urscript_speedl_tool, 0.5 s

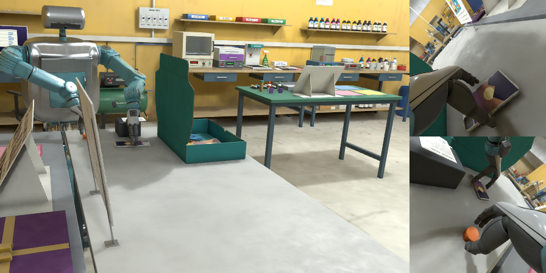R -544 540 1895, 0 100 0, 83 0 -56, 49, tips 15 16 125, 21 79 126, 4 81 125. L -312 539 1825, 0 100 0, -30 0 95, 91, tips 15 7 124, 21 -97 127, 4 -101 125. Base. Camera 568, 1 27 96, 100 -5 0

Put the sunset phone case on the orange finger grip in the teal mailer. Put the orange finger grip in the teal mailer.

speedl(in_tool([0.000, -0.001, 0.018, 0.00, 0.00, 0.00]), a=5) # right
rq_move(117) # right
set_thumb([0.000, -0.002, 0.000]) # right
set_index([0.000, 0.000, 0.000]) # right
set_middle([0.000, 0.000, 0.000]) # right
speedl(in_tool([-0.001, -0.002, 0.020, 0.00, 0.00, 0.00]), a=5) # left
rq_move(6) # left
set_thumb([0.000, 0.000, 0.000]) # left
set_index([0.000, 0.002, -0.001]) # left
set_middle([0.000, 0.000, 0.000]) # left
set_base([0.000, 0.000, 0.000])
